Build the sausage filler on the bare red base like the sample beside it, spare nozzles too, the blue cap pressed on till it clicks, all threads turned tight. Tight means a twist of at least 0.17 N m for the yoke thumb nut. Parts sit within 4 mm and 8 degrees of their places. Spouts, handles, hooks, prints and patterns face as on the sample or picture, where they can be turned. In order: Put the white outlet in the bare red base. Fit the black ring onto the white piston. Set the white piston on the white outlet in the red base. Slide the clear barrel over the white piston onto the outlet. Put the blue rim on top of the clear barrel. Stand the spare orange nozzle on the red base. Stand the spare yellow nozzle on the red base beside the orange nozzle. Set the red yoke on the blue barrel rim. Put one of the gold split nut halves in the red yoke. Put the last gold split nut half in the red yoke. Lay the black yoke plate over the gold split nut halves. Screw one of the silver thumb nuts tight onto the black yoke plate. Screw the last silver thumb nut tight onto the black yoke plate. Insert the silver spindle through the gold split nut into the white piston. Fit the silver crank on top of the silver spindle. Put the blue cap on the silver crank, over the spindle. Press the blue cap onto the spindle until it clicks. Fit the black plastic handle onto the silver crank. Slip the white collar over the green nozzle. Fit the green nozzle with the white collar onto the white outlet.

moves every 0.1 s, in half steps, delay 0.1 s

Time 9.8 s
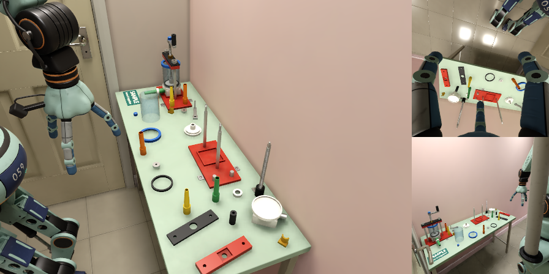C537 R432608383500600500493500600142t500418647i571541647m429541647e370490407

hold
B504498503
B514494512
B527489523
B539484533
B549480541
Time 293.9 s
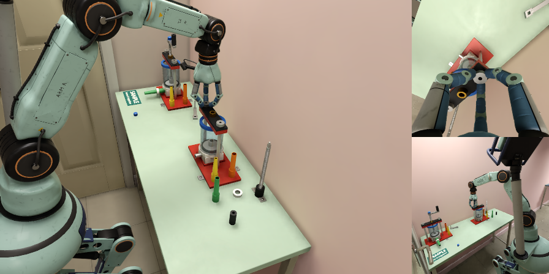C537 R505637476499600500595501532019t500482646i515509646m485510646e438550426

R500498500500612500500
R500498500500612500500m523482483
R500498500498610500500
R500498500498610500500
R500498500500612498500
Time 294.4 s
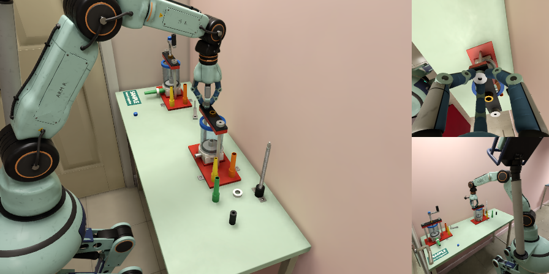C537 R505637476499600499576500435019t500482646i515509646m485509646e439550426

R498498500500614498500
R498498500500612500500
R500498500500610500500
R500498500500610500500
R500498500500612500500
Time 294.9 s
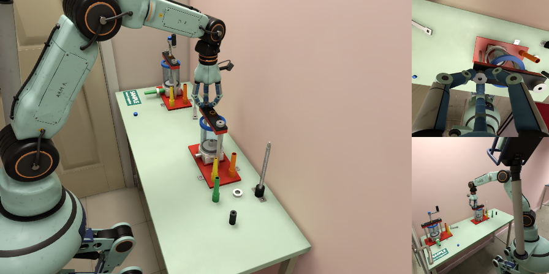C537 R505637476499600500481500402019t500482646i515509646m485509646e438550426

R500498500500586500500
R500498502500542500500i476484483
hold
hold
Rt500515492i481488488m518486488
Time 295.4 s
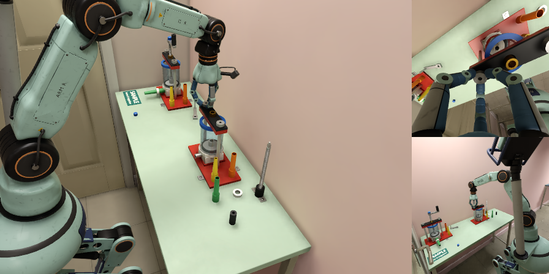C537 R505637476499600500436500423021t500482646i516509647m484510647e438550426

Rt500505498i493496497m506495497
Rt500499500i501501500m499500500
Rt500497500i502502500m497501500
Rt500496500i503502500m497502500
R500500500
hold
Ri501501500m499501500
R500500500500492500500t500499500m499500500
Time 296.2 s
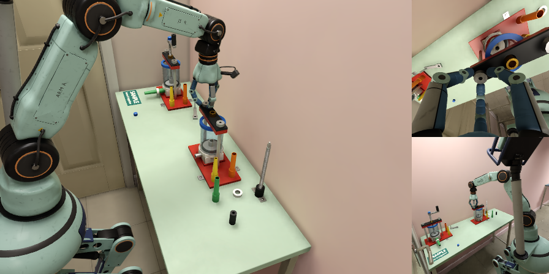C537 R505636476499600500436500423029t500478646i520511647m481512647e438550426

R500500500500454500500i501501500m499500500
R500500500500414500500m499500500
R500500500500394500500
R500500500500388500500
R500500500500388500500
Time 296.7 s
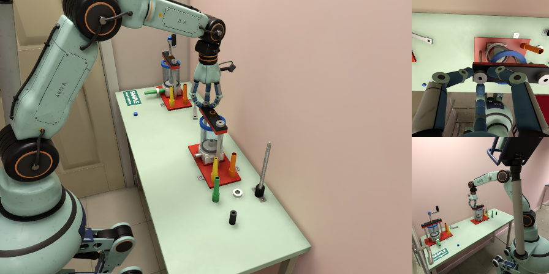C537 R505636476499600500506500400031t500477646i520512647m480512647e438550426

R500500500500388500500
R500500500500390500500
R500500500500388500500
R500500500500390500500
R500500500500388500500
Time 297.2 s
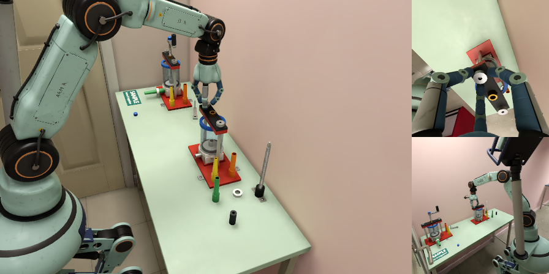C537 R505636476500600500589500455031t500477646i520512647m480512647e438550426

R500500500500390502500
R500500500500390502500
R500500500500388500500
R500500500500388500500
R500500500500390500500
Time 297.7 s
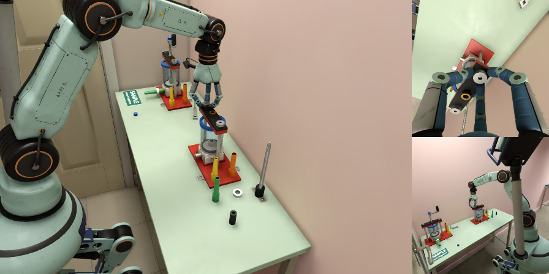C537 R505636476500600499584501554031t500477646i520512647m480512647e438550426

R500500500500390500500
R500500498500388500500
R500500500500388502500
R500500500500390502500
R500500500500392500500
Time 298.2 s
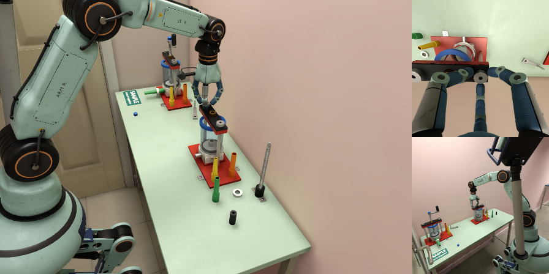C537 R505636476499600499496501600031t500477646i520512647m480512647e439550426

R500500500500390500500
R500500500500388500500
R500500500502386500500
R500500500502388500500
R500500500500390500500
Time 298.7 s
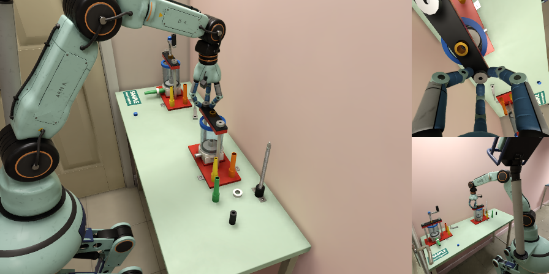C537 R505636476499600500412499547031t500477646i520512647m480512647e438550426

R500500500500388500500
R500500500500390500500
R500500500500396500500
R500500500500436500500
R500500500500476500500
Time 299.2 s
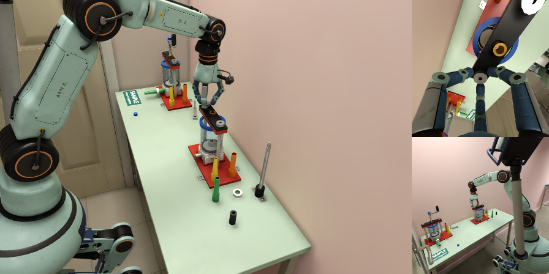C537 R505636476499600499408499460031t500477646i520512647m480512647e438550426

hold
Rt500504501i495497500m505497500
hold
Rt500505500
Rt500506500i495497500m501499500
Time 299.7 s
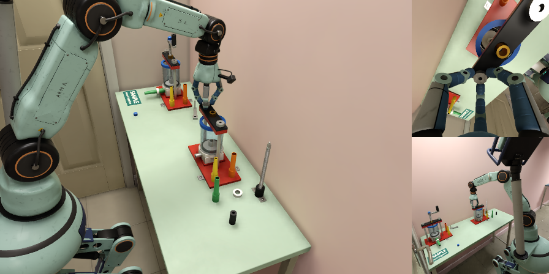C537 R505636476499600499409499459023t500480647i517510647m483510647e438550426

Rt500506498i494496497m507496497
Rt500513493i484491490m517490490
Rt500516492i481489488m520488488
Rt500515492i482490489
R500498500500506500500
R500498500500542500500
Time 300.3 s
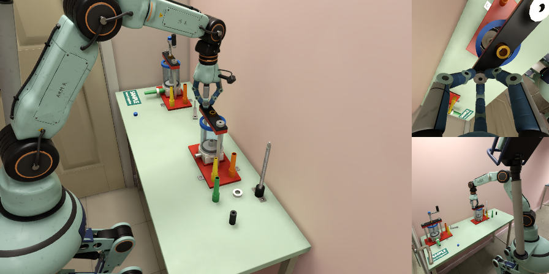C537 R505637476499600499408499460020t500482646i515508646m484509646e439550426

R500498500500580500500
R500498500500596500500t500515492i480491488m520487487
R500498500500600500500t500517491i477490486m522485485
R500498502500600498500t500519490i475488484m524484484
R500498502500602500500t500520489i474488482m525483482
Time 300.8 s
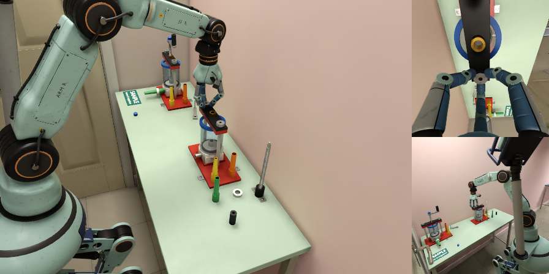C537 R505637476499600500410500543019t500483646i516508646m485510646e438550426

R500498502500598500500i473488483
R500498500498600500500i473489483m524483483
R500498500500600500500
R502498502500596500500
R502498500500576500500t500518491i475492485m522484485
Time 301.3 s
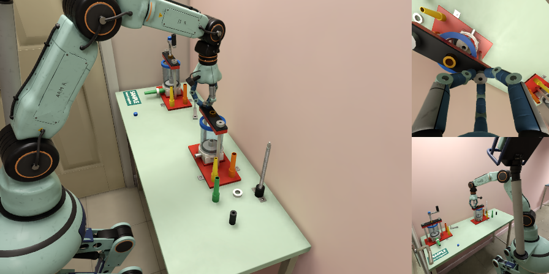C537 R505637476499600500479500598019t500483646i516506646m486511646e438550426

R502498500500552500500t500520490i472491483m523482483
R500498500500538500500i471492483m523481483
R502498500500536500500i471493483m522480483
R502498500500536500500
R502498500500536500500
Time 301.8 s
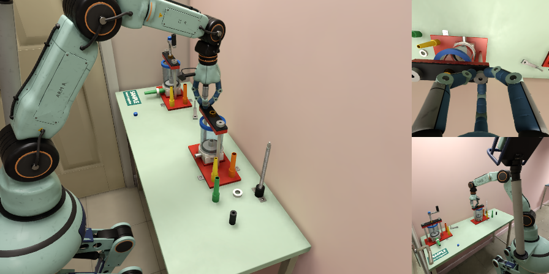C537 R505637476499600500519501598019t500483646i516506646m486512646e438550426

R502498500500536500500i470494483m522479483
R502498500500536500500
R502498500500528498500i469496482m521477482
R502498500500518498500
R502498500500512500500
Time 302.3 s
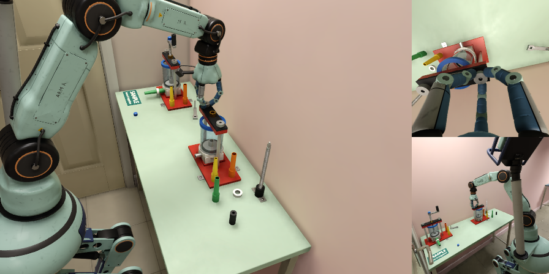C537 R505637476500600500545500589018t500483646i516505646m486512646e438550426

R502498500500512500500i469497483m520476483
R502498500500514500500
R502498500500514500500i468498483m520475483
R502498500500512500500
R502498500500512500500t501519489i468500482m519474482
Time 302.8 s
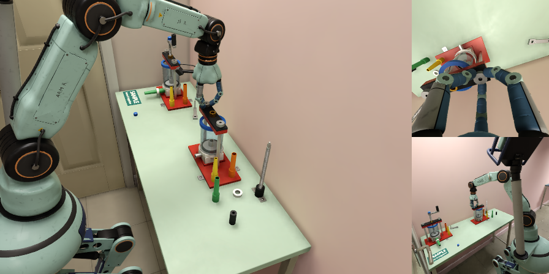C537 R505637476499600499554501584018t500483646i516505646m486512646e438550426

R504498499500514500500
R504498499500514500500
R500500500500500500500t501519490i468501483
hold
Rt501518490i469501483m520473481
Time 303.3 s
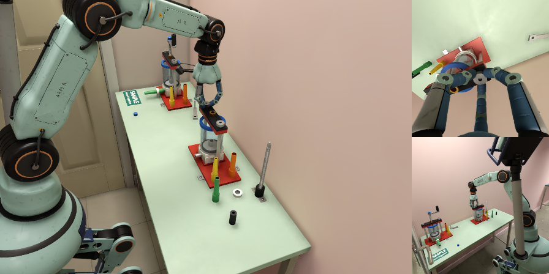C537 R504637476499600499558501582018t500483646i515506646m485512646e438550426

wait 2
Rt501517491i471498484m521477482
Rt500508496i487498494m509488494
Rt500499500i501500500m500501500
Rt500497500i502502500m498501500
Rt500496500i503503500m496502500
Rt500496500i502503500m496501500
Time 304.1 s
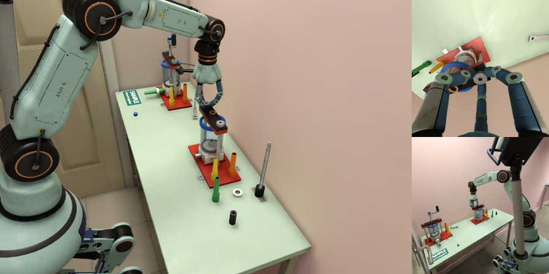C537 R505637476499600499558501581024t500480646i518507646m483513647e438550426

hold
Rt500499500
Rt500499500i501502500m499499500
Rt500499500i501503500
hold
Rm499499500
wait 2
Ri501501501
hold
R500502500t500499501
hold
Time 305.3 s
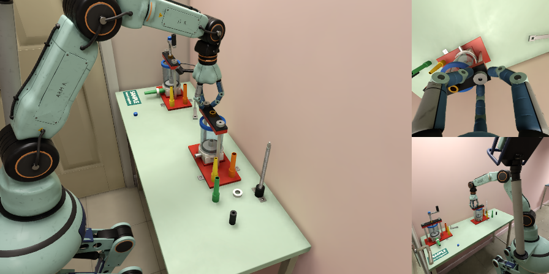C537 R505637476499600499558501581033t500476647i521512647m479512647e438550426

Rt500499500
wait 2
R500494500
R502484498t500505500i494497499m504497500
R510466487502510498500
R520456473505518497500m504497500
R538466445505520497500t500502499i497498498m504498498
